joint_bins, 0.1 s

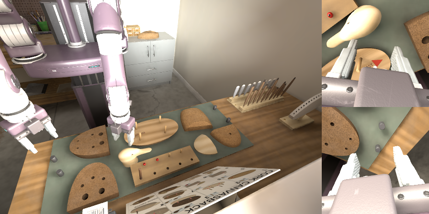R joints -9 36 17 97 0 30 -32, 461 -126 217, -1 0 -100, 66 -75 0, 60. L joints -7 35 47 72 6 23 -40, 470 132 128, 4 -4 -100, -67 -75 1, 60. Torso joints 860. Base. Camera 876 126 644, -70 29 -65, 35 94 4

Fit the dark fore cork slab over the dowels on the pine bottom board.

129 140 125 115 129 132 112 163 126 138 120 117 125 139 118 163 128 128 128 128
